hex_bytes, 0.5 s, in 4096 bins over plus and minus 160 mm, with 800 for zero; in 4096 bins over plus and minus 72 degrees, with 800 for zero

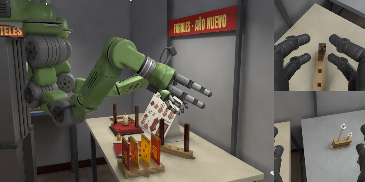R 167 139 754, 86 50 13, 15 -1 -99, 126, tips 18 -74 147, 18 74 147, -18 74 147, -18 -74 147. L 232 324 1325, 61 64 -46, -60 0 -80, 29, tips 18 23 147, 18 -22 146, -18 -23 146, -18 23 147. Base. Camera 576, 0 17 99, 100 2 0

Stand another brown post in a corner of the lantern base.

80080080080080080000080080080080080080080080080080080080080185D9797E77FF814C43800800800800800800800800800800800800800800800
